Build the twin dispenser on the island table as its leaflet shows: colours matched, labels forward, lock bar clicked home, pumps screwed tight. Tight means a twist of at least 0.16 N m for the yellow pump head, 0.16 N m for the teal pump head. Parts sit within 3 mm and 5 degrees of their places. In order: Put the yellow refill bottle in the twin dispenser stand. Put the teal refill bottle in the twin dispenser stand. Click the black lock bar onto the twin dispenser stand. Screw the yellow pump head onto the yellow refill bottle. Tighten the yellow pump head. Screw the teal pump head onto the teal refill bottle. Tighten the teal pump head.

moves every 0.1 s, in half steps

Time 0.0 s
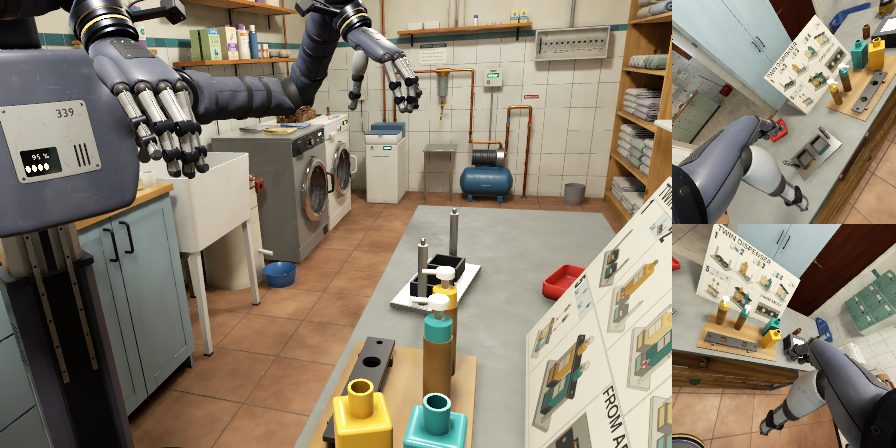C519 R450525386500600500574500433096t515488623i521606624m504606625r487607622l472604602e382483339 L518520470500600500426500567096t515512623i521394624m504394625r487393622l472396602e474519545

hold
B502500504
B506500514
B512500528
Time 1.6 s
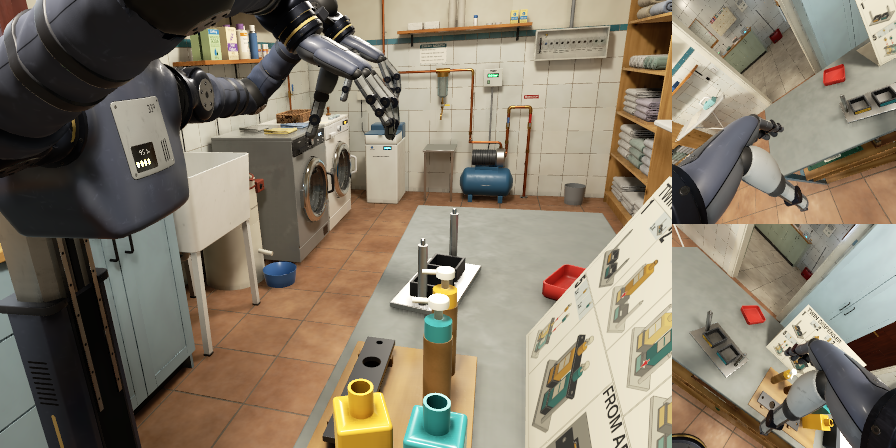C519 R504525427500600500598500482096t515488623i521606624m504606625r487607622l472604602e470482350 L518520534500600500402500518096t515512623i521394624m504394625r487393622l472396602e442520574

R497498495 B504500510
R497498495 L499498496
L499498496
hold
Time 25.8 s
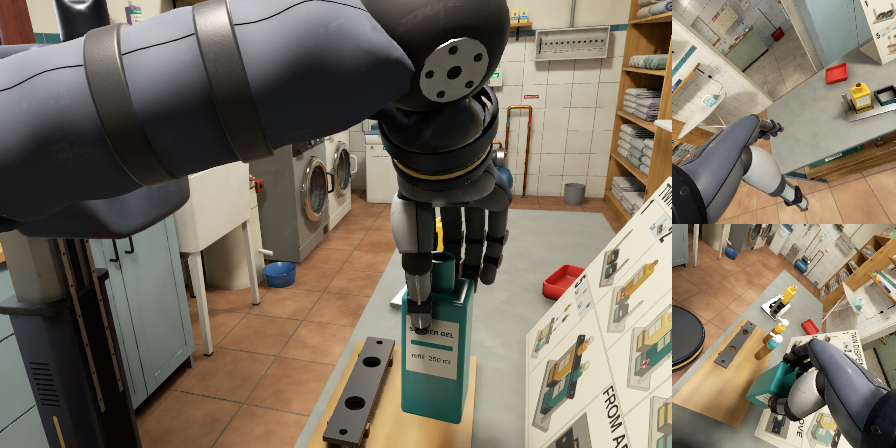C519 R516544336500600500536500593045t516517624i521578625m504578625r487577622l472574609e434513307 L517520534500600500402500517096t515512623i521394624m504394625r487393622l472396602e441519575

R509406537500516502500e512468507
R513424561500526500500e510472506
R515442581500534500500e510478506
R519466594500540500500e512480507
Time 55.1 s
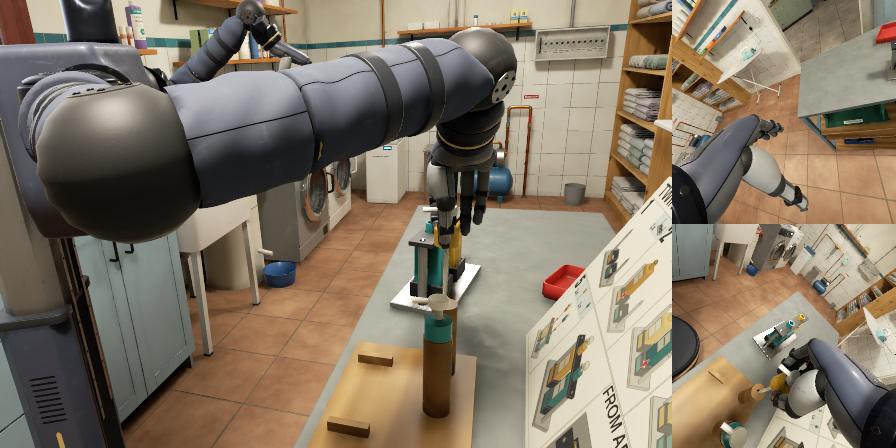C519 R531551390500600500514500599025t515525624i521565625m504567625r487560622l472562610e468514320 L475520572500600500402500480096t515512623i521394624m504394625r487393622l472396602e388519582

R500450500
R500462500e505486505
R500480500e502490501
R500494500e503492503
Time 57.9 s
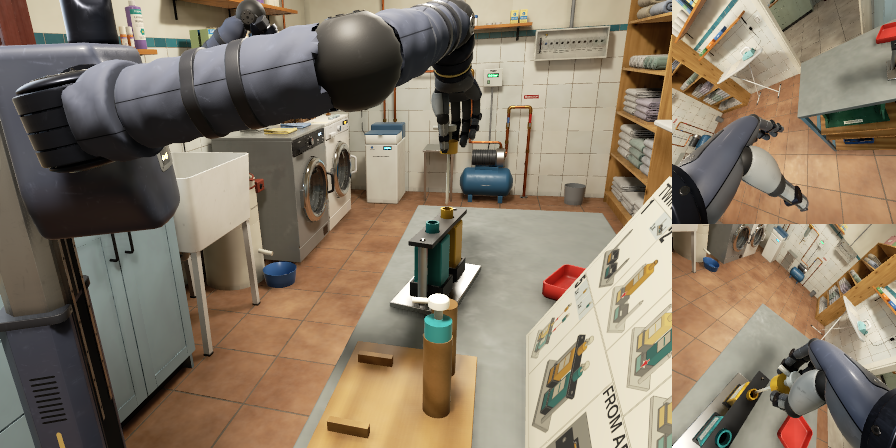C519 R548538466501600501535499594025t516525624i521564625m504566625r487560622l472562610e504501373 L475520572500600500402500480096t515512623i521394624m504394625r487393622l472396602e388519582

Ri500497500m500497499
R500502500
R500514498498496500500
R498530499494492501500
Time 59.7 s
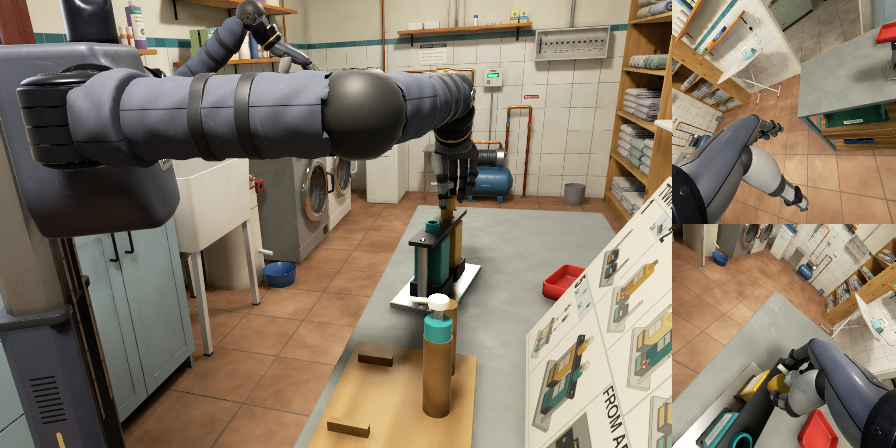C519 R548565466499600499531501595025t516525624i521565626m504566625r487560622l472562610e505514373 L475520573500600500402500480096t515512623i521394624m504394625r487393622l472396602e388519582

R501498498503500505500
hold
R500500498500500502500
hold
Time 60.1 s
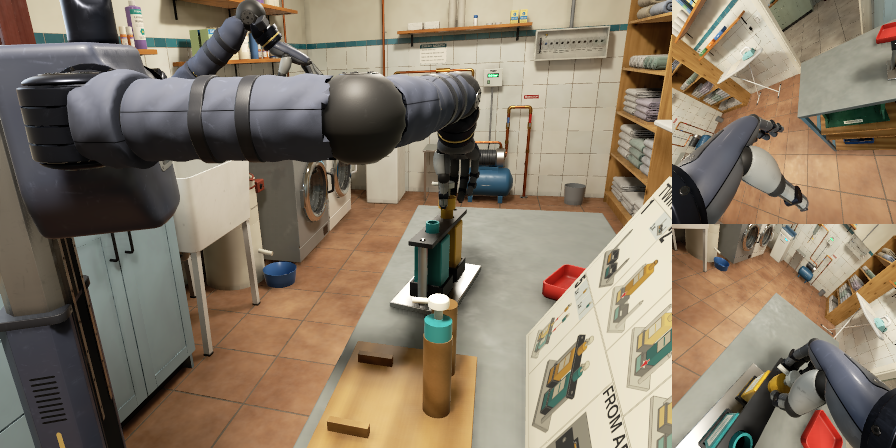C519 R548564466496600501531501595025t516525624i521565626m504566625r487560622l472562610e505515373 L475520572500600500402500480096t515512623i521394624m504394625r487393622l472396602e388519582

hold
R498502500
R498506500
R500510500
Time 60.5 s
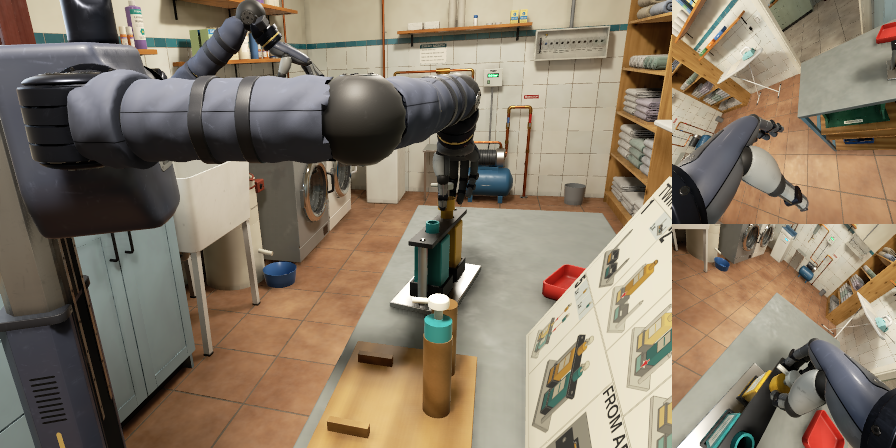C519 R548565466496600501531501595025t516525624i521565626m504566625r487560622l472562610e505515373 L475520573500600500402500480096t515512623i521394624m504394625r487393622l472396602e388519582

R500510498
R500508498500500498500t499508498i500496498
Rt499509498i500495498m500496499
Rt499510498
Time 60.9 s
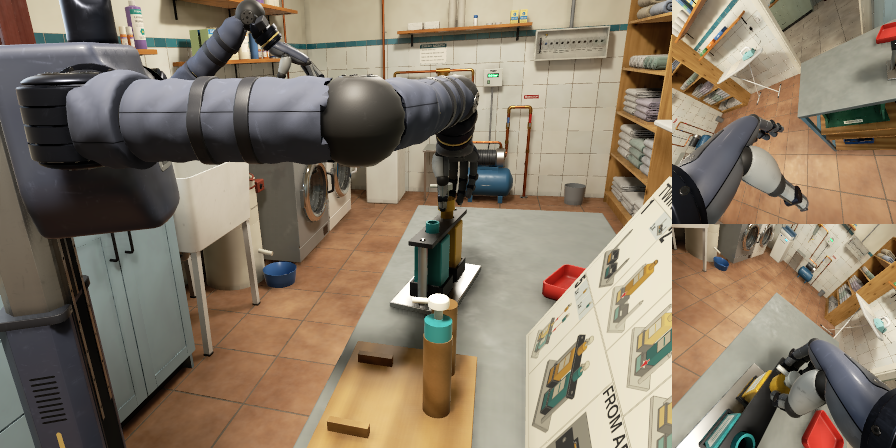C519 R548565466497600501531500595025t515525624i521564625m504566625r487560622l472562610e505515373 L475520572500600500402500480096t515512623i521394624m504394625r487393622l472396602e388519582

Rt500511497
hold
R502504500
R502502500
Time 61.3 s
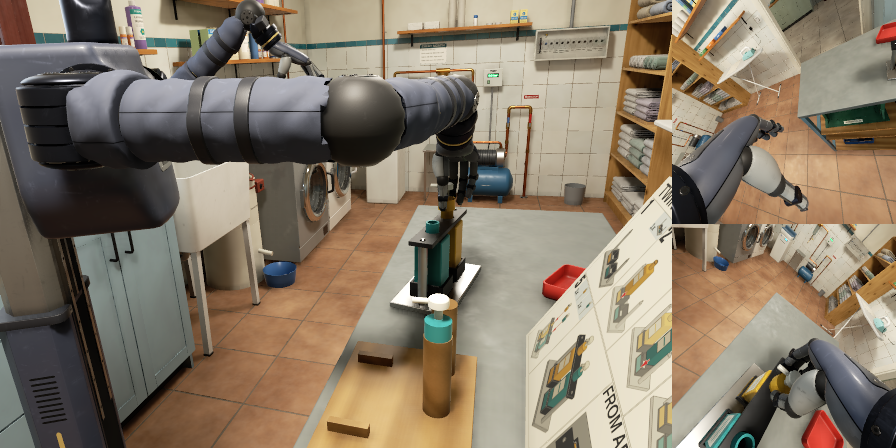C519 R548565466497600501531500595024t515525624i521564625m504566625r487560622l472562610e505515373 L475520572500600500402500480096t515512623i521394624m504394625r487393622l472396602e388519582

R501498498
R500498498
R500498500t500508499
Rt500507499i499497500
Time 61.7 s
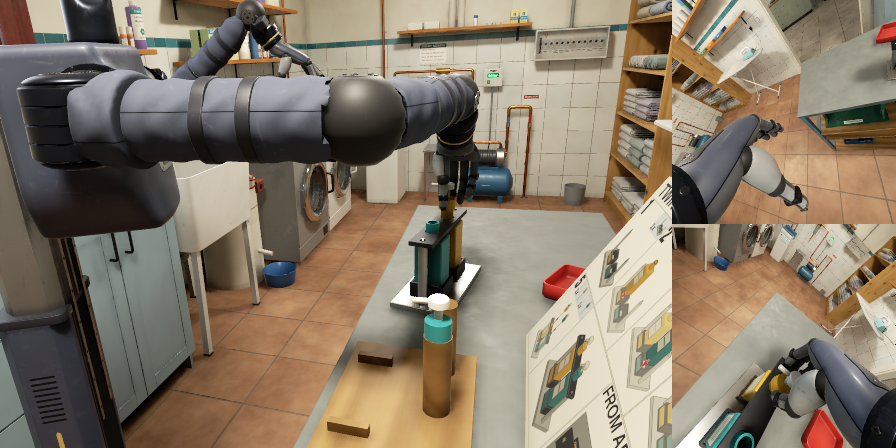C519 R548565466497600501531500595025t515525624i521564625m504566625r487560622l472562610e505515373 L475520573500600500402500480096t515512623i521394624m504394625r487393622l472396602e388519582

hold
hold
R500500500499502502500m501496499
R500502502497504503500
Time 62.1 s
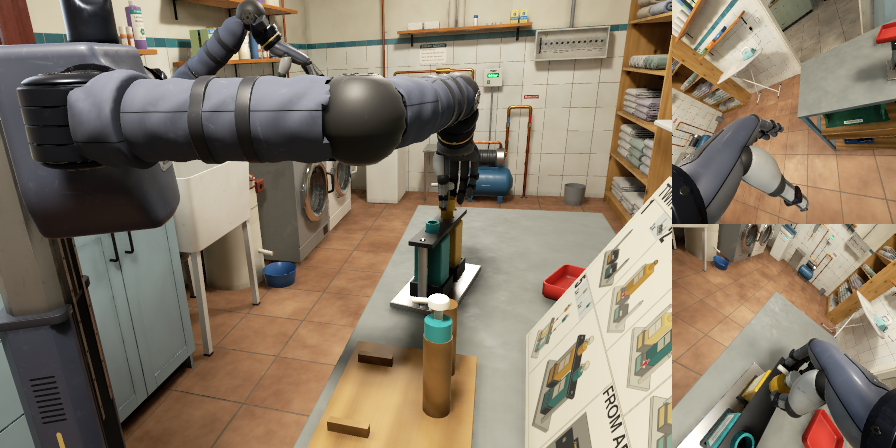C519 R548565466496600500532502595025t515525624i520564626m504566625r487560622l472562610e505515373 L475520572500600500402500480096t515512623i521394624m504394625r487393622l472396602e388519582

R500504502
R500506500
R500510500
R500512500498500500500t501510498i500496499
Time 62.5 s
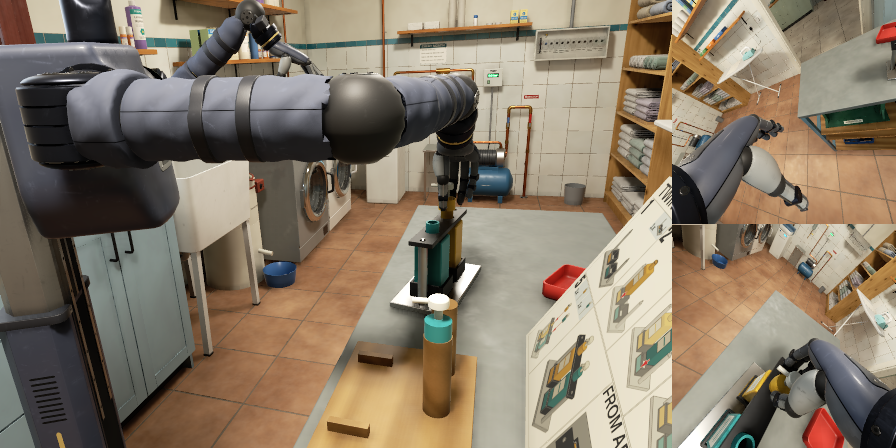C519 R548565466496600499533502594025t515525624i520564626m505566625r487560622l472562610e505515374 L475520572500600500402500480096t515512623i521394624m504394625r487393622l472396602e388519582

Rt501511498
Rt501512497i500496498
hold
hold
R500506498
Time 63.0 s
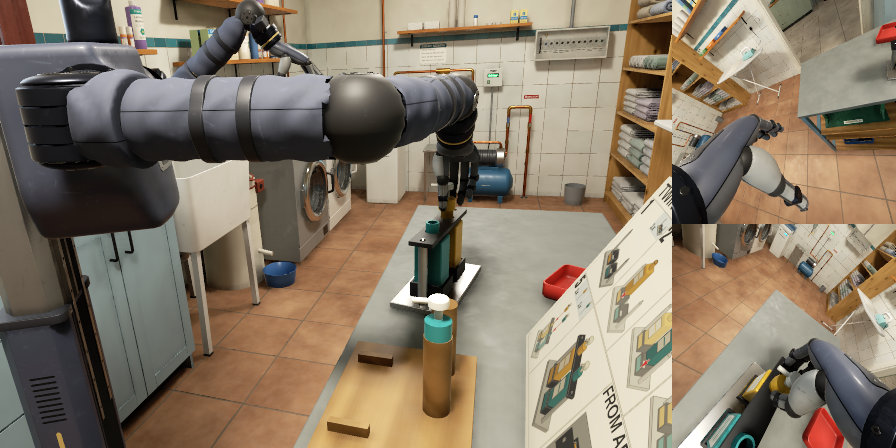C519 R548566466496600499533503594024t515525624i521564625m505566625r487560622l472562610e505515375 L475520572500600500402500480096t515512623i521394624m504394625r487393622l472396602e388519582

R500502498
R500500500
R500498500
hold
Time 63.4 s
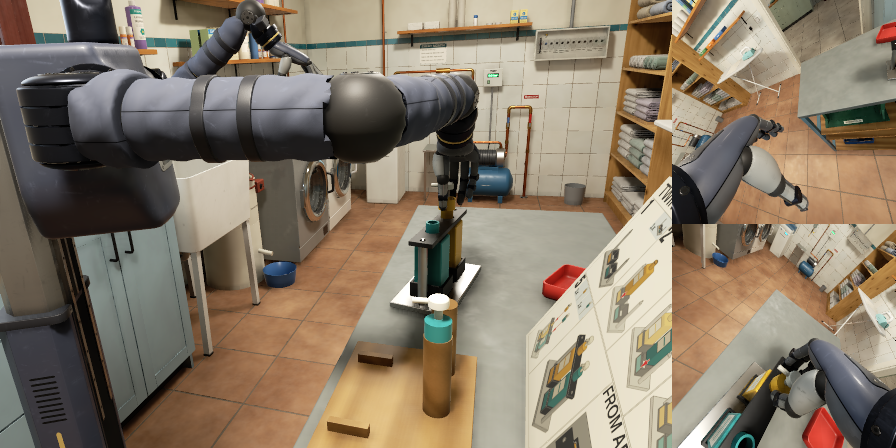C519 R548565466495600498533503594025t515526624i521564625m505566625r487560622l472562610e505515374 L475520573500600500402500480096t515512623i521394624m504394625r487393622l472396602e388519582

R500498500t501509499i500496500
Rt501507499i500497500
hold
hold
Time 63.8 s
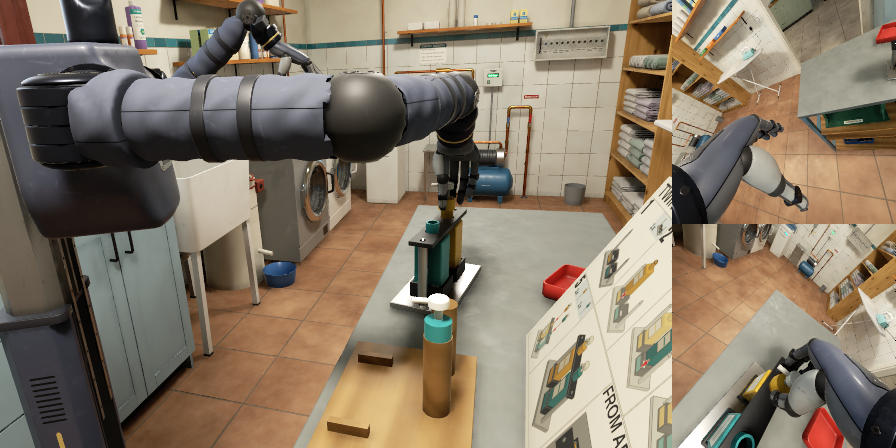C519 R548565466495600498533503594025t516525624i521565626m505567626r487560622l472562610e505515375 L475520573500600500402500480096t515512623i521394624m504394625r487393622l472396602e388519582

R500502500
R500506498502502500500
R500510498
R500512500
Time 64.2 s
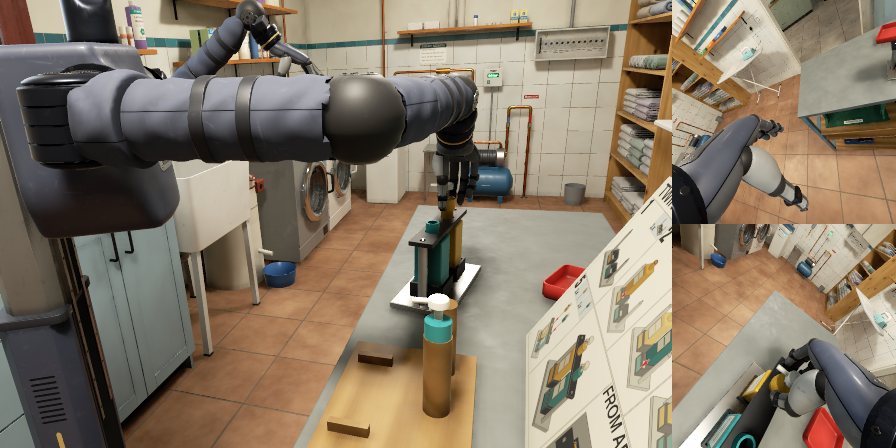C519 R548565466496600500534502594025t516525624i521564626m505566625r487560622l472562610e505515374 L475520573500600500402500480096t515512623i521394624m504394625r487393622l472396602e388519582

Rt500509498i499496499
Rt500511498i499495499
Rt501511497
hold
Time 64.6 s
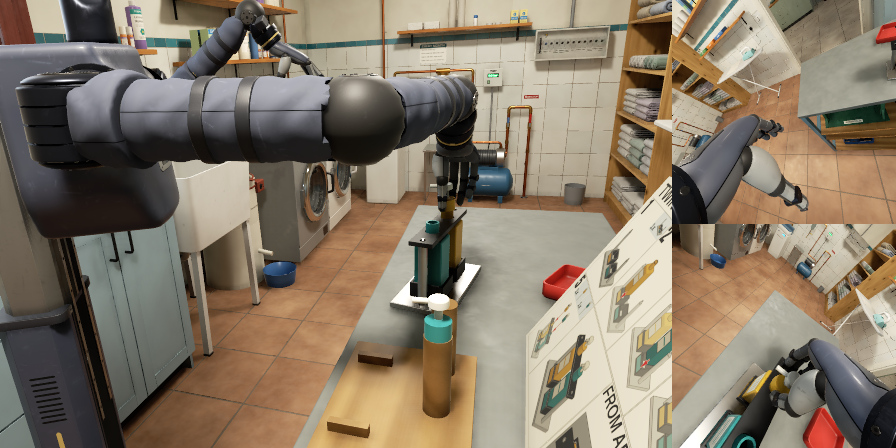C519 R548566466496600500534502594025t516525624i521564625m505566625r487560622l472562610e505515374 L475520572500600500402500480096t515512623i521394624m504394625r487393622l472396602e388519582

hold
R501506498
R501502498
R500500498
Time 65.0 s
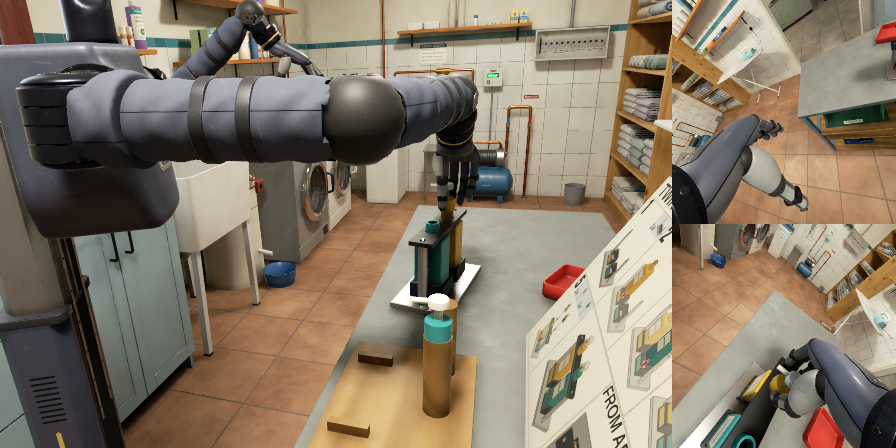C519 R548565466496600500534502594025t516525624i521564626m505566625r487560622l472562610e505515374 L475520572500600500402500480096t515512623i521394624m504394625r487393622l472396602e388519582

R500498498
hold
Rt500507499i500497499
hold
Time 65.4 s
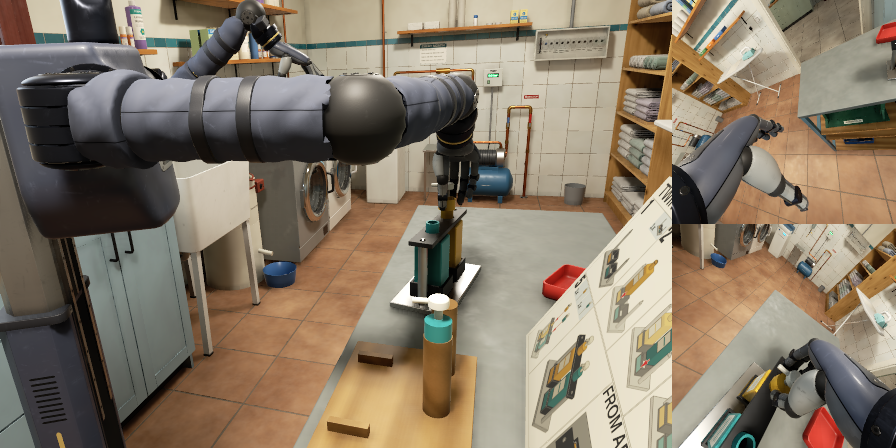C519 R548565466496600499534502594025t516526624i521564626m505566626r487560622l472562610e505515374 L475520573500600500402500480096t515512623i521394624m504394625r487393622l472396602e388519582

hold
R500500502500498500500
R500502502502496501500
R500504500e500496498
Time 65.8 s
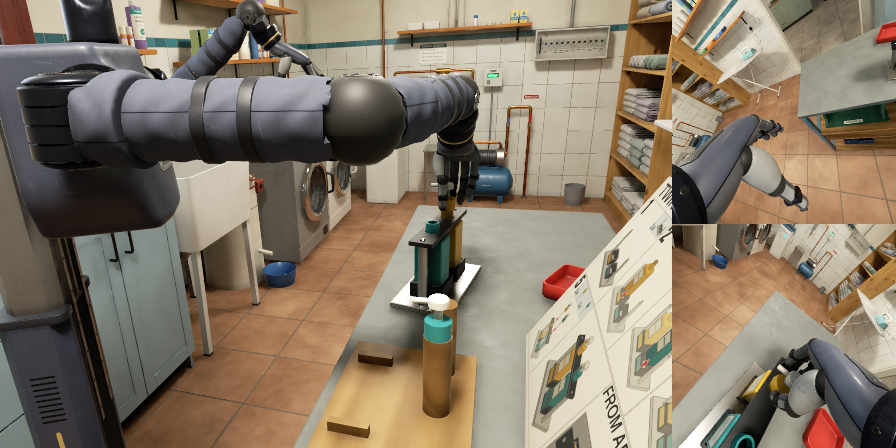C519 R548565466495600500532502595025t516525624i521564626m505566626r487560622l472562610e505516374 L475520573500600500402500480096t515512623i521394624m504394625r487393622l472396602e388519582

R501506498500500500500e500498500
R500508500e500504502
R500510500t500509498i500496499e500506502
Rt500510498e500502500
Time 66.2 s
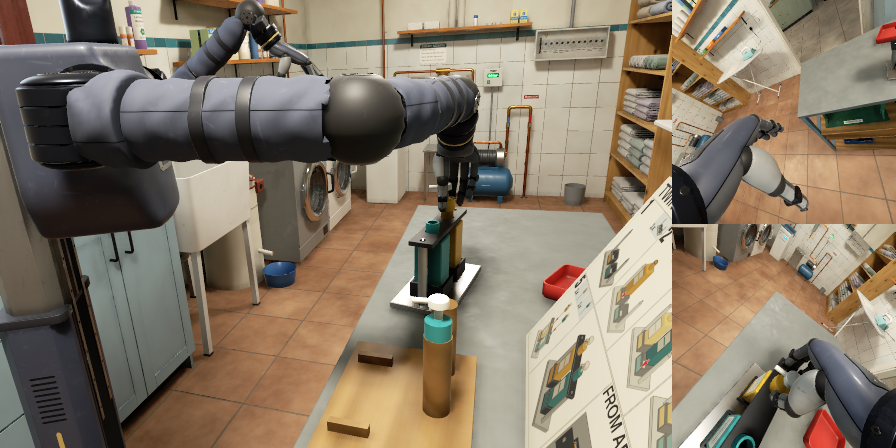C519 R548566466495600500532501595025t516525624i521564625m505566625r487560622l472562610e505515374 L475520572500600500402500480096t515512623i521394624m504394625r487393622l472396602e388519582

Rt500512497i500496499
hold
hold
R501504498t500511498
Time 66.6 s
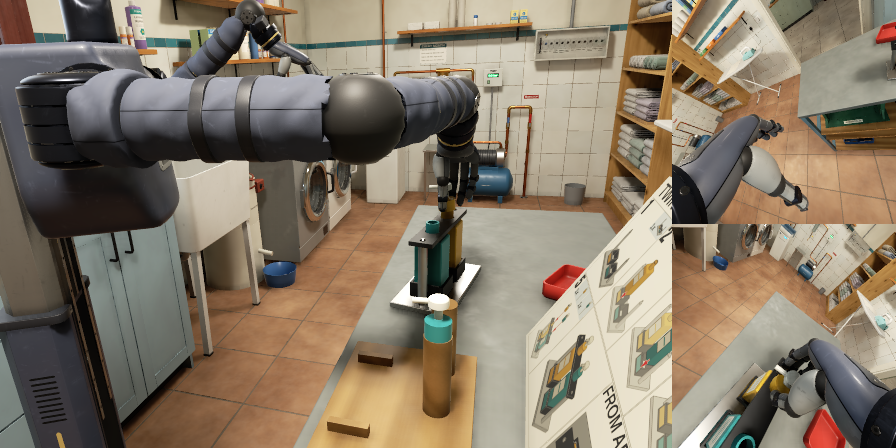C519 R548566466496600500532501595024t516525624i521564625m505566625r487560622l472562610e505515374 L475520572500600500402500480096t515512623i521394624m504394625r487393622l472396602e388519582

R501502498
R502500500
R500498500
R500498500
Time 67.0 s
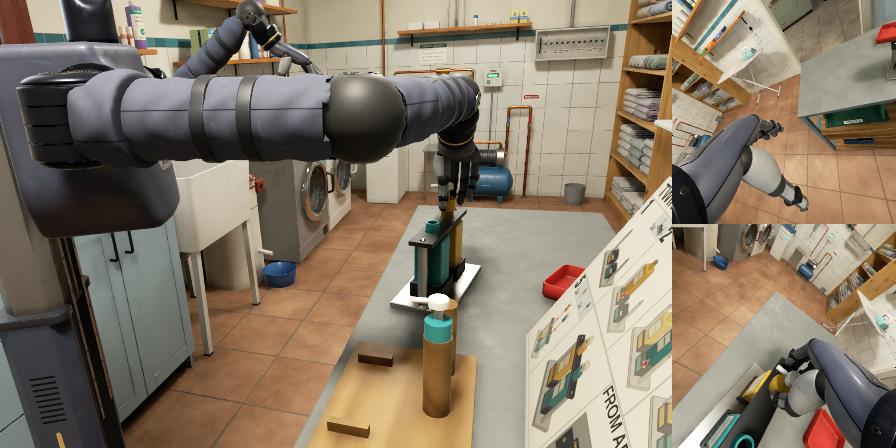C519 R548565466495600500532502595024t516526624i521564625m505566625r487560622l472562610e505515374 L475520573500600500402500480096t515512623i521394624m504394625r487393622l472396602e388519582

Rt500507498i499497499
hold
hold
R500498498498502499500
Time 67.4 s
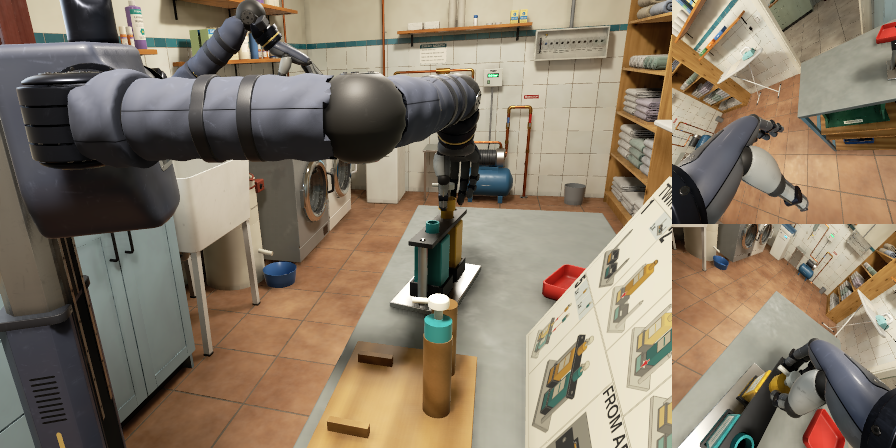C519 R548565466495600500532502595025t516525624i521564625m505567626r487560622l472562610e505515374 L475520573500600500402500480096t515512623i521394624m504394625r487393622l472396602e388519582

R500496498498506499500
R500498500498504499500
R498500500
R498502500
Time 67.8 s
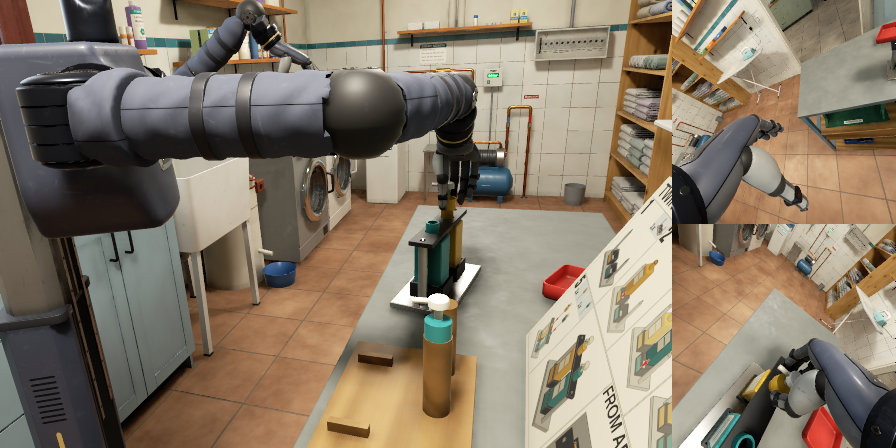C519 R548565466496600498535503594025t516525624i521564625m505567626r487560622l472562610e505514374 L475520573500600500402500480096t515512623i521394624m504394625r487393622l472396602e388519582

R500502500
R500504500
R500502498
R500502498
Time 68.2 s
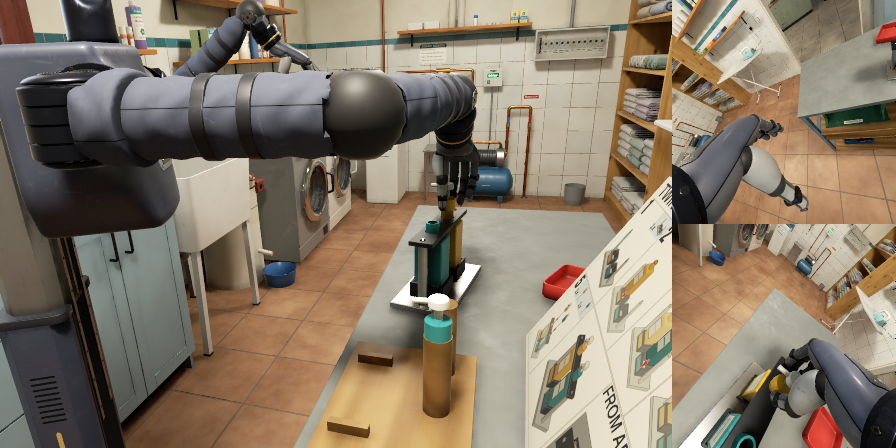C519 R548565466496600498535503594025t516525624i521564625m505566626r487560622l472562610e505514374 L475520573500600500402500480096t515512623i521394624m504394625r487393622l472396602e388519582

hold
hold
R500504500
Rt500509498i500496499
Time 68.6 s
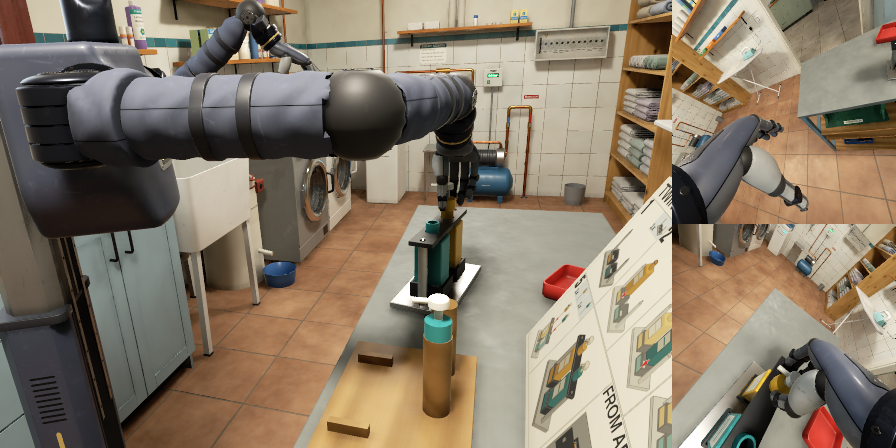C519 R548566466496600498534503594025t516525624i521564625m505566625r487560622l472562610e505514374 L475520573500600500402500480096t515512623i521394624m504394625r487393622l472396602e388519582

R500504500t500510498m500495498
Rt500511498i500495499
hold
hold
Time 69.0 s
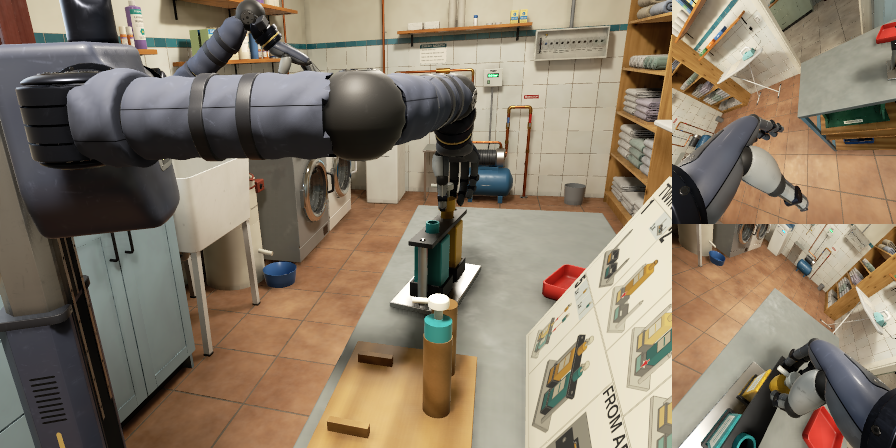C519 R548566466496600498535503594024t516525624i521564625m505566625r487560622l472562610e505514374 L475520572500600500402500480096t515512623i521394624m504394625r487393622l472396602e388519582

R500500498501500496500i500496499
R497496497504500491500
R495496497505500488500
R496498499504500491500t500507499i499498500m500496499
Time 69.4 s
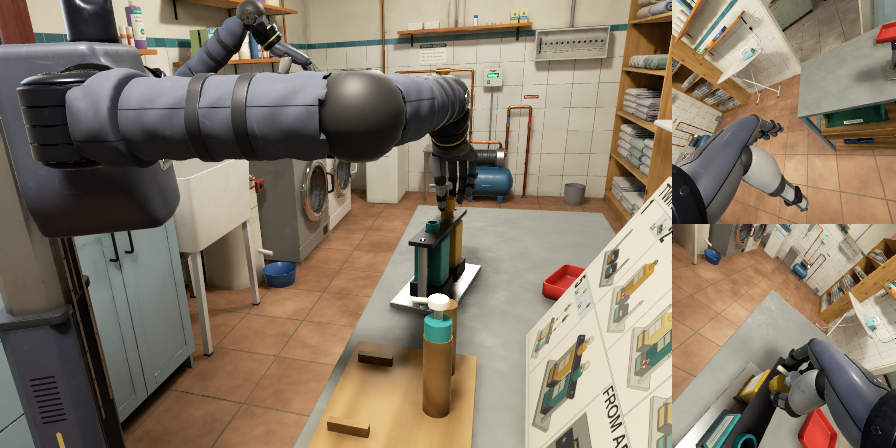C519 R548565466503600501535498594024t516526624i521564625m505566625r487560622l472562610e504514371 L475520572500600500402500480096t515512623i521394624m504394625r487393622l472396602e388519582

R496500499
R498502500
R502504501i500497499
R504502501
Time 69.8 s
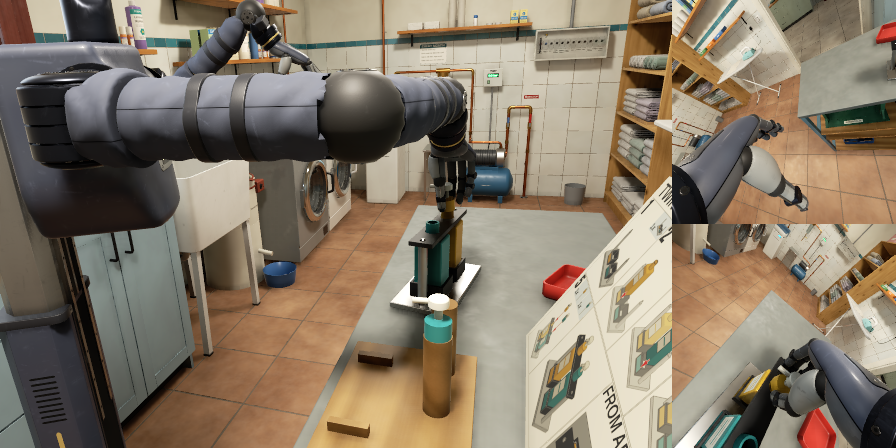C519 R548566466504600501535497594025t515525625i521564626m504566625r487560622l472562610e504514371 L475520573500600500402500480096t515512623i521394624m504394625r487393622l472396602e388519582

hold
R502502501
R504504501499500502500
R504504501496500507500
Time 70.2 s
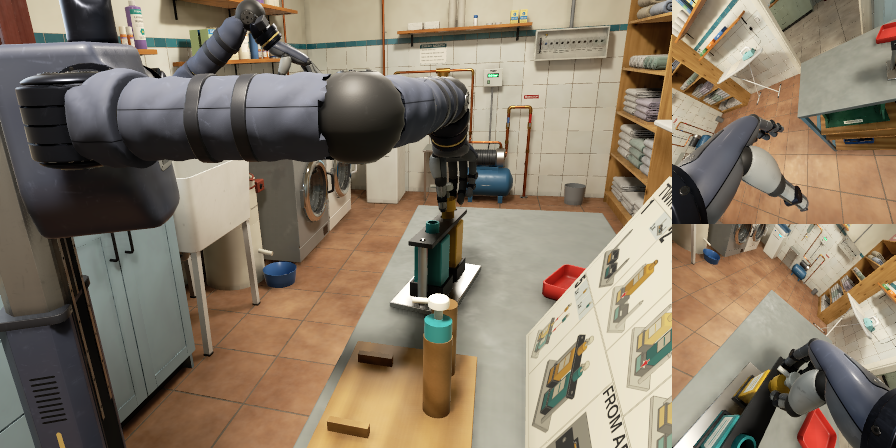C519 R548566466502600501535499594025t515525625i521564625m504566625r487560622l472562610e504514372 L475520572500600500402500480096t515512623i521394624m504394625r487393622l472396602e388519582

R504504501496500511500
R502506501496500511500t500509498i500497499
Rt500511497i500496499
R500508498
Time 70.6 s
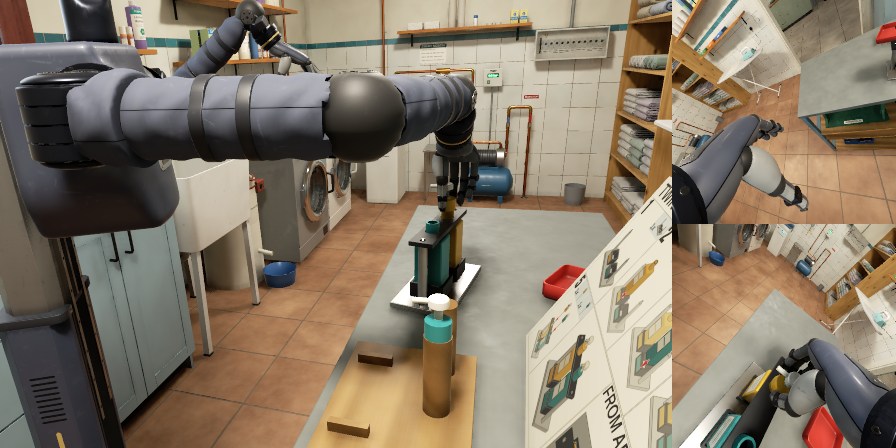C519 R548566466496600499534502594024t516525624i521563625m504566625r487560622l472562610e505515374 L475520572500600500402500480096t515512623i521394624m504394625r487393622l472396602e388519582

Rm500496499
hold
hold
R501502498501500498500
R500500498504500493500
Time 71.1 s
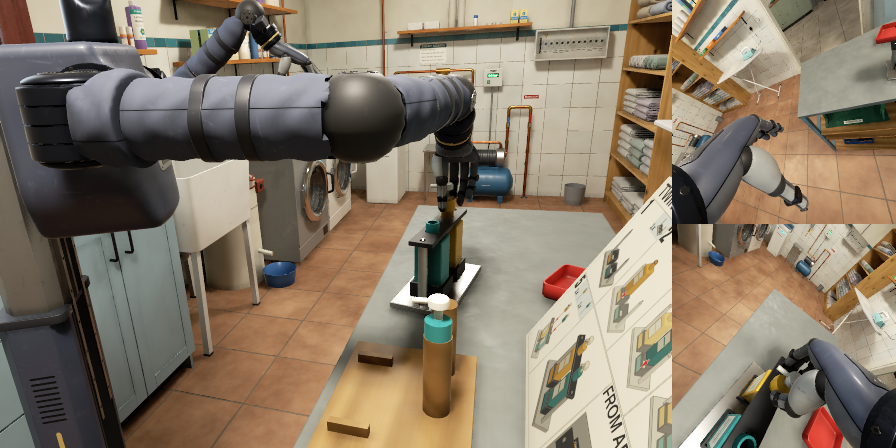C519 R548566466497600499534502594024t516525624i521564625m504566625r487560622l472562610e505515374 L475520573500600500402500480096t515512623i521394624m504394625r487393622l472396602e388519582

R500500498504500493500
R502500500503500497500
Rt500509498e500496498
R503500503t500507499i499497500
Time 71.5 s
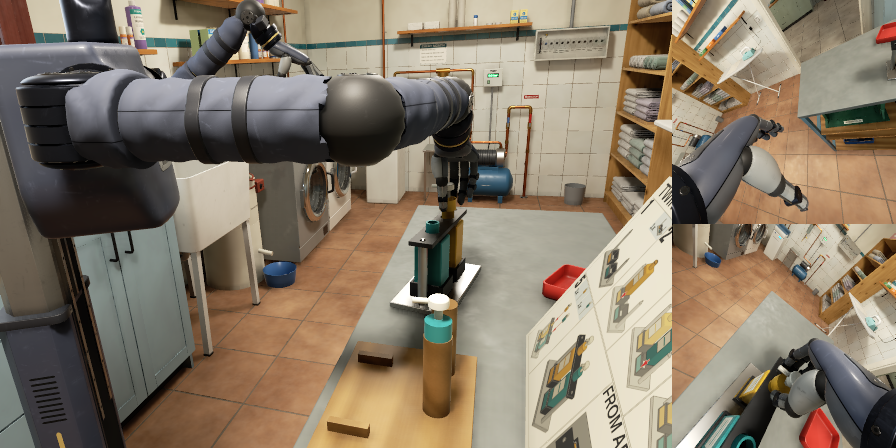C519 R548566466500600502534498594024t515526624i521564625m504566625r487560622l472562610e505515372 L475520572500600500402500480096t515512623i521394624m504394625r487393622l472396602e388519582

R503500503498500500500
R502502501497500503500i500497499
R502500500497500505500m500496499
R500500500497500505500
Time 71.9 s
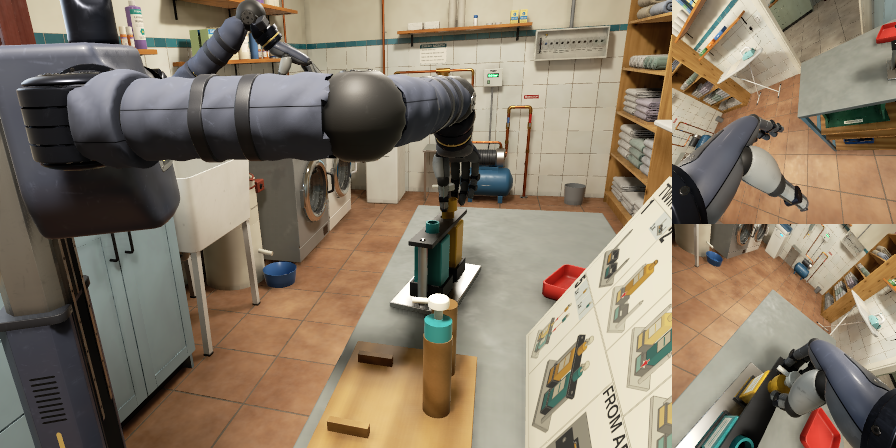C519 R549566467498600500534500594025t515525624i521564625m504566625r487560622l472562610e505514374 L475520573500600500402500480096t515512623i521394624m504394625r487393622l472396602e388519582

R500502500497500505500
R500502500497500503500
R498502500
R498502499
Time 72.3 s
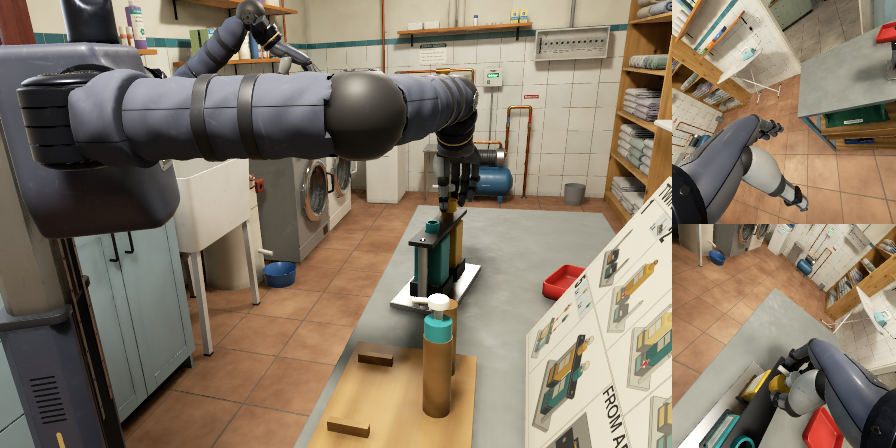C519 R549566467496600498534503594025t515525624i521564625m504566626r487560622l472562610e505514375 L475520573500600500402500480096t515512623i521394624m504394625r487393622l472396602e388519582

hold
hold
hold
hold
R500504500
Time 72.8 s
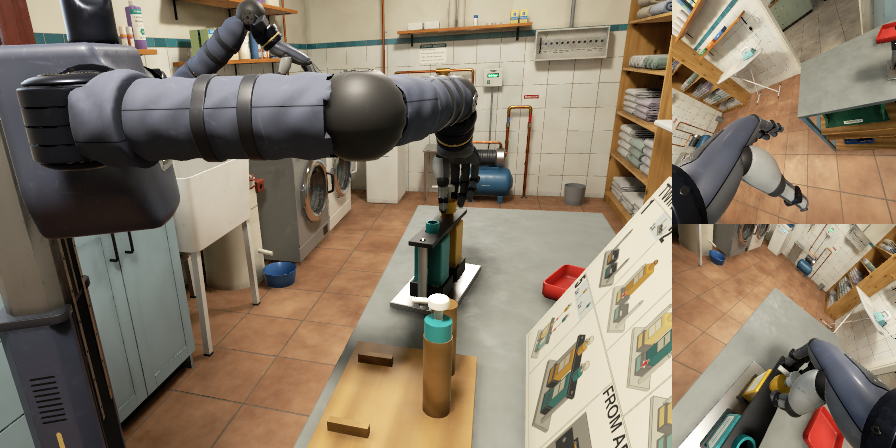C519 R548567466496600498534503594025t515525624i521564625m504566626r487560622l472562610e505514375 L475520573500600500402500480096t515512623i521394624m504394625r487393622l472396602e388519582

R500508500
R500510500
hold
R500502498500502500500
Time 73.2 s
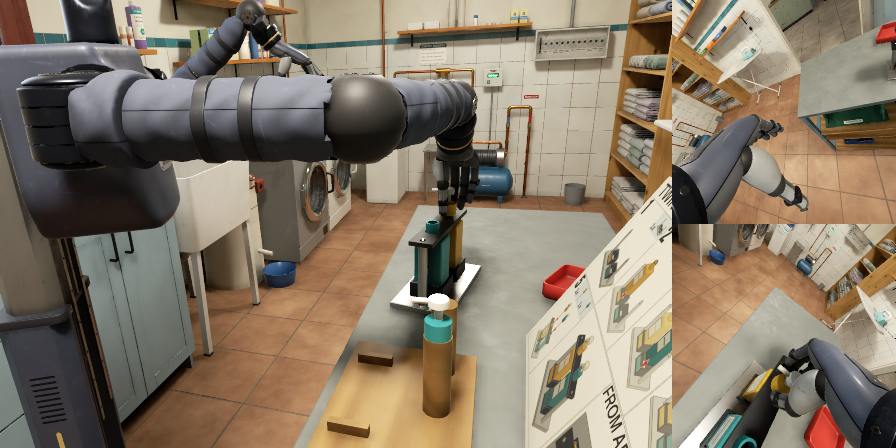C519 R548568466496600498534503594025t515525624i521564625m504566626r487560622l472562610e505515375 L475520573500600500402500480096t515512623i521394624m504394625r487393622l472396602e388519582

R500500498500510500500t500508498
R500500500500538500500i499497499
R500502502500564500500t500507498
R500502502500576500500
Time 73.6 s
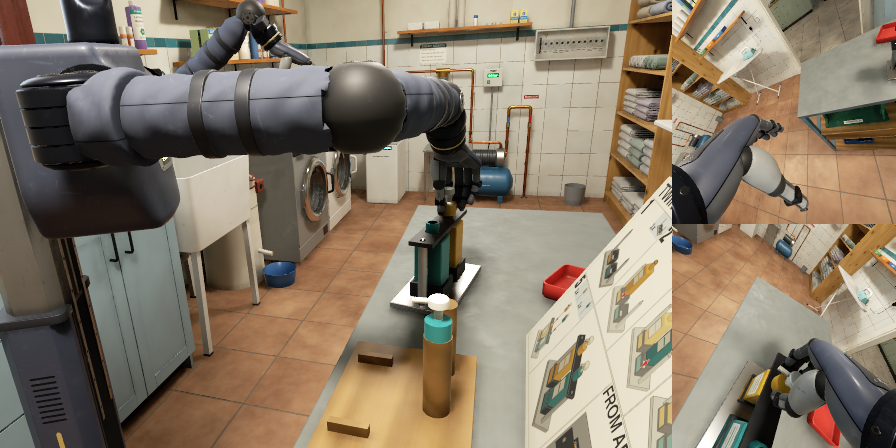C519 R549568467496600499558503581025t515526624i521564625m504566626r487560622l472562610e505511374 L475520572500600500402500480096t515512623i521394624m504394625r487393622l472396602e388519582

R500500502500580500500t501508498m501495498
R503500503500582500500t502509498i500496499
R503502503500588500500t502510498
R502502501500596500500
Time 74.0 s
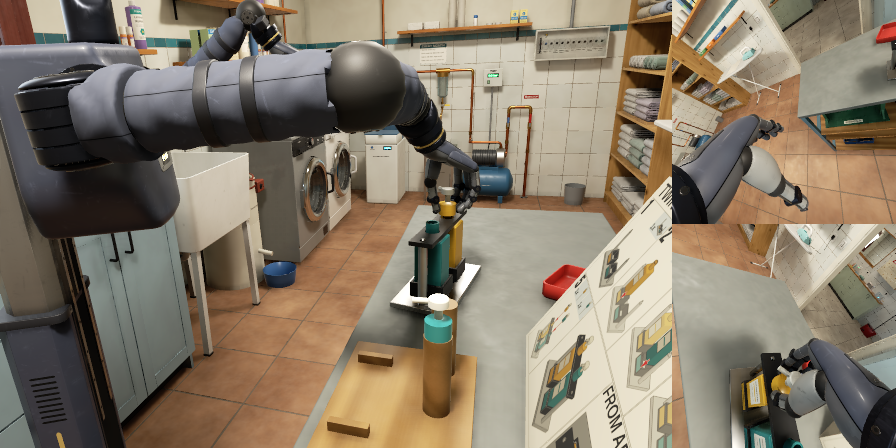C519 R549568467496600502595503532024t515526624i521564625m505567625r487560622l472562610e506508381 L475520572500600500402500480096t515512623i521394624m504394625r487393622l472396602e388519582

R502500501500598500500e504494577
R502500501500598500500
R502502500500598500500
R502502500500598500500e492508595
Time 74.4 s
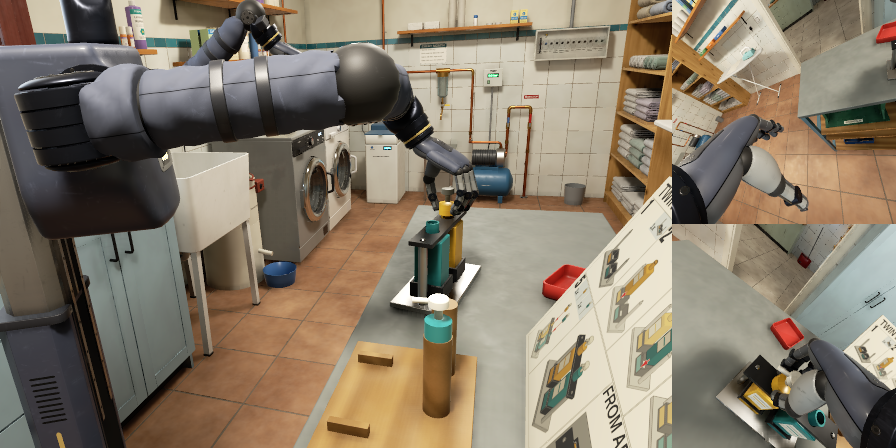C519 R550568467500600505591502459024t515526624i521564625m505567625r487560622l472562610e506508397 L475520573500600500402500480096t515512623i521394624m504394625r487393622l472396602e388519582

R502500500500598502500
R500500500500598502500
R500502498499596502500
R498502499499588502500
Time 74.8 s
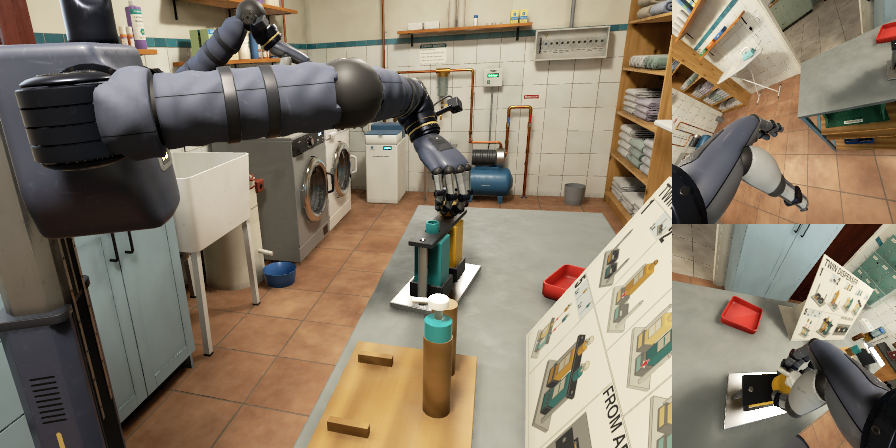C519 R551568466503600504540502408024t514526624i521564625m505567625r487560622l472562610e502512417 L475520572500600500402500480096t515512623i521394624m504394625r487393622l472396602e388519582

R496502501500554502500t504510498m500494498
R496502501500518502500
hold
hold
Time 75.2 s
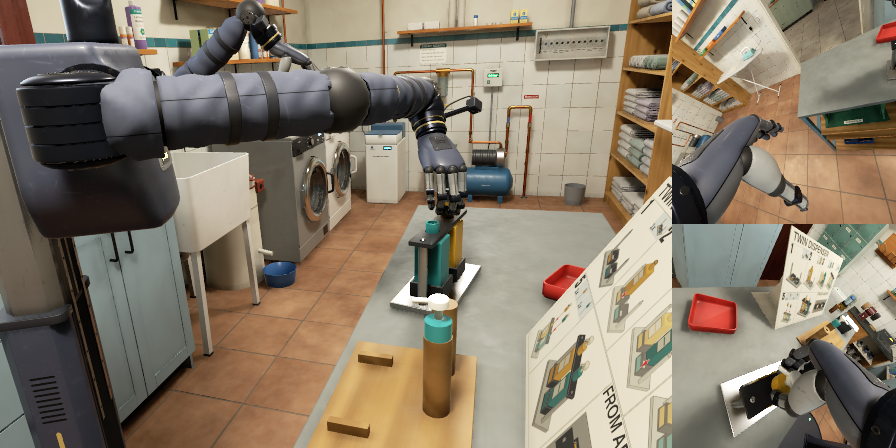C519 R551568466503600503517502402024t516526624i521564625m504567625r487560622l472562610e499514424 L475520572500600500402500480096t515512623i521394624m504394625r487393622l472396602e388519582

Rt501506499i500497499
Rm500495498
Ri499496499
R501502504t501508498m500494498
Rt501509498i499495499
